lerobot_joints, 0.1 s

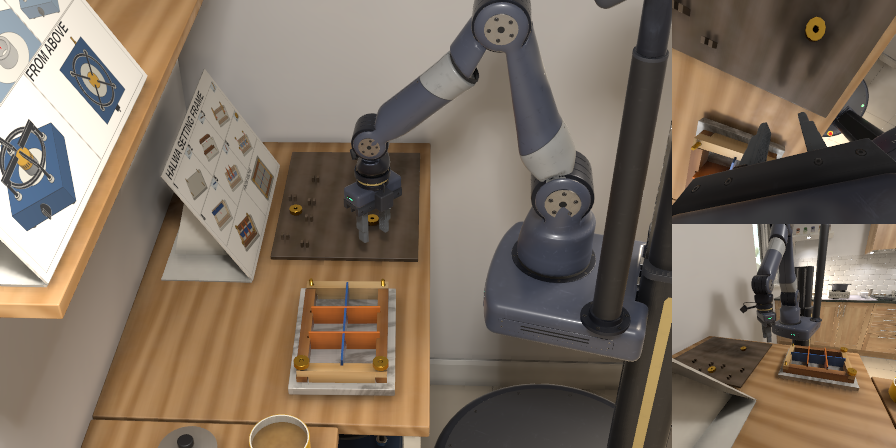R joints -11 26 107 0 47 44, 412 70 943, 0 0 -100, -54 -84 0, 42. Torso joints 521. Base. Camera -83 1519 2138, 29 -74 -61, -94 -34 -4
{"j1.pos": -11.1, "j2.pos": 25.9, "j3.pos": 106.8, "j4.pos": 0.0, "j5.pos": 47.2, "j6.pos": 43.7, "grip.pos": 38, "t1.pos": 520.9, "forward.pos": 0.0, "left.pos": 0.0, "turn_left.pos": 0.0}

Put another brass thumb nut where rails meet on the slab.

{"j1.pos": -2.0, "j2.pos": 27.9, "j3.pos": 104.4, "j4.pos": -0.4, "j5.pos": 47.2, "j6.pos": 20.9, "grip.pos": 38, "t1.pos": 520.9, "forward.pos": 0.1, "left.pos": -0.1, "turn_left.pos": 0.0}
